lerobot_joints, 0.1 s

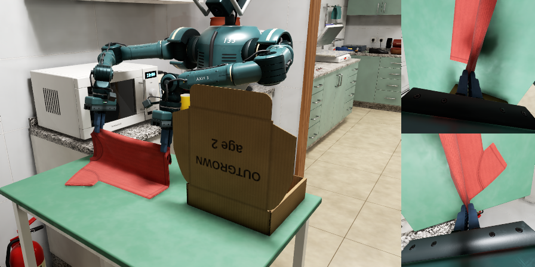R joints 83 57 -93 104 75 -74 -42, 494 -275 133, 21 0 -98, 98 1 21, 4. L joints 89 24 -100 97 75 -76 -14, 491 59 132, 22 0 -98, -98 0 -22, 4. Torso joints 485. Base. Camera 1253 772 528, -76 -57 -32, -60 80 0
{"right_j1.pos": 83.0, "right_j2.pos": 57.3, "right_j3.pos": -92.6, "right_j4.pos": 104.0, "right_j5.pos": 74.9, "right_j6.pos": -74.4, "right_j7.pos": -41.7, "right_grip.pos": 4, "left_j1.pos": 88.7, "left_j2.pos": 23.6, "left_j3.pos": -100.2, "left_j4.pos": 96.6, "left_j5.pos": 74.9, "left_j6.pos": -76.3, "left_j7.pos": -13.8, "left_grip.pos": 4, "t1.pos": 485.1, "forward.pos": 0.0, "left.pos": 0.0, "turn_left.pos": 0.0}

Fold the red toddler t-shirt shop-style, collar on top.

{"right_j1.pos": 81.6, "right_j2.pos": 59.7, "right_j3.pos": -94.3, "right_j4.pos": 108.2, "right_j5.pos": 71.1, "right_j6.pos": -71.2, "right_j7.pos": -38.6, "right_grip.pos": 2, "left_j1.pos": 88.7, "left_j2.pos": 24.0, "left_j3.pos": -102.9, "left_j4.pos": 100.3, "left_j5.pos": 71.8, "left_j6.pos": -74.4, "left_j7.pos": -9.4, "left_grip.pos": 1, "t1.pos": 488.3, "forward.pos": 0.0, "left.pos": 0.0, "turn_left.pos": 0.0}
